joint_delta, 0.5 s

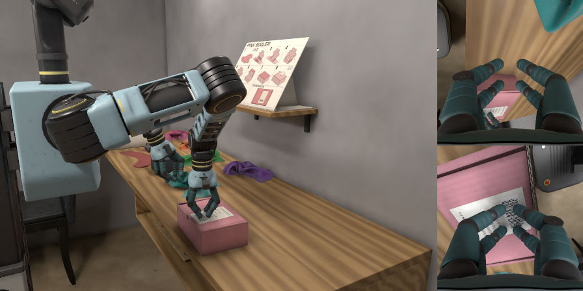R joints 109 9 -127 99 106 -55 -83, 414 -12 94, 0 0 -100, -95 31 0, 8, tips 19 -13 131, 19 12 131, -19 12 131, -19 -13 131. L joints 58 74 -72 136 58 -72 -99, 415 223 137, 37 -9 -92, 89 31 33, 17, tips 19 17 131, 19 -17 131, -19 -17 131, -19 17 131. Torso joints 721. Base. Camera 1 -881 528, 46 86 -24, 88 -47 0

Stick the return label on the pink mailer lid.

R511510510518503489506500t500500500i500500500m500500500r500501500 L500499500499500500499501t500500500i500500500m500499500r500500500 B500500500
